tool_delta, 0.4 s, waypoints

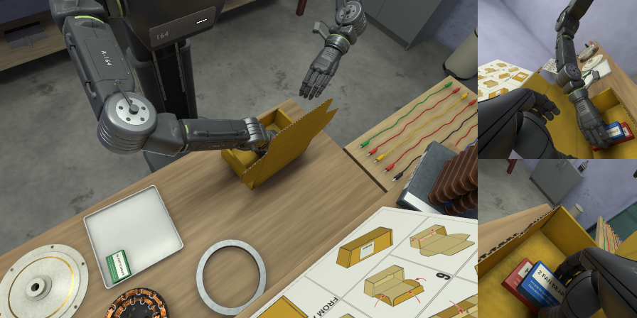R 135 746 443, 3 100 -5, 79 0 62, 40, tips 12 13 104, 17 65 105, 3 65 105, -11 66 102, -23 71 92. L 228 560 536, -20 93 -31, 50 37 78, 62, tips 13 -2 104, 17 -76 105, 4 -77 105, -10 -77 102, -23 -78 90. Base. Camera 778, 5 88 48, 100 -6 0

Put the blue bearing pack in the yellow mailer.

R501499501500500501504t500498500i500503500m500503500r500503500l500502500 L500500500499499500501i500500500m500500500r500500500l500500500 B500500500
